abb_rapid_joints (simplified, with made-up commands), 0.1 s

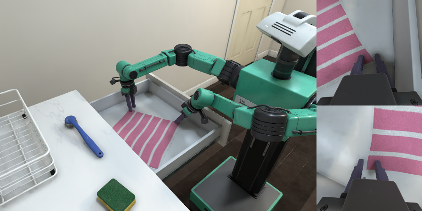R joints -56 95 50 81 98 -88 -123, 384 -538 788, -4 9 -100, 89 46 0, 27. L joints 100 -18 -107 100 74 -44 44, 260 -305 790, 4 -50 -86, -100 -10 0, 26. Torso joints 614. Camera 849 239 1500, -50 -61 -62, -77 64 0
T_ROB_R: MoveAbsJ [-55.9,95.2,50.5,80.9,98.4,-87.9,-122.9], v10, fine, tool0;
T_ROB_R: g_MoveTo 26.8;
T_ROB_L: MoveAbsJ [100.4,-18.4,-106.7,100.5,74.5,-44.4,44.3], v10, fine, tool0;
T_ROB_L: g_MoveTo 25.7;
Set_torso [613.7];

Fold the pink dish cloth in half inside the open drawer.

T_ROB_R: MoveAbsJ [-57.6,96.6,49.1,79.3,99.7,-85.2,-124.1], v100, fine, tool0;
T_ROB_L: MoveAbsJ [98.9,-19.1,-108.6,99.4,72.7,-43.3,44.9], v100, fine, tool0;
